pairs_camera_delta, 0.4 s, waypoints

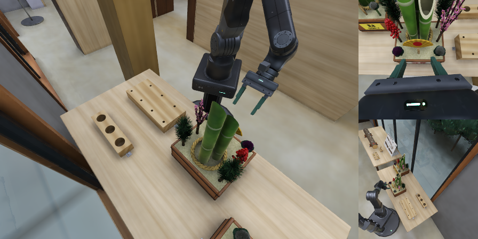R 250 -50 614, -42 82 38, -74 -56 39, 66. Camera 736, 0 -58 -82

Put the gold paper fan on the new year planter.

done
